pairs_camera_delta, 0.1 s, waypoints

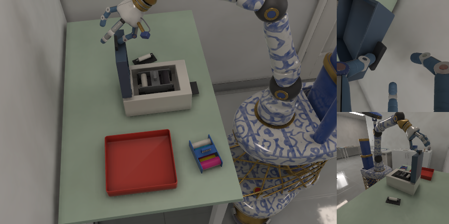R -192 -255 1144, -69 49 53, -71 -32 -63, 73, tips 0 -44 146, 39 22 147, -38 22 147. Base. Camera 1137, -2 -58 -82

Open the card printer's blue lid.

position x=+1 y=+0 z=+0 rotation rx=-0.4 ry=-0.1 rz=-0.4 grip=-1 thumb thumb_x=+0 thumb_y=+2 thumb_z=+0 index index_x=+0 index_y=+0 index_z=+0 middle middle_x=+0 middle_y=+0 middle_z=+0 | base forward=+1 left=-1 turn_left=+0.0
